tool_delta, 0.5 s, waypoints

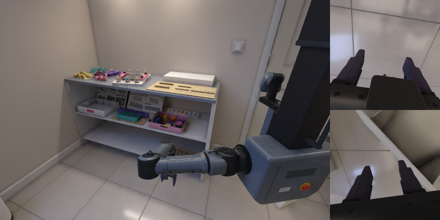R 921 975 1017, -33 93 15, 89 36 -26, 50. L 33 915 766, 0 100 0, 92 0 -40, 76. Base. Camera 1239, 0 44 90, 100 -1 0

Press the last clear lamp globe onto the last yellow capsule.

R521528507510476458500 L500500500 B500500500
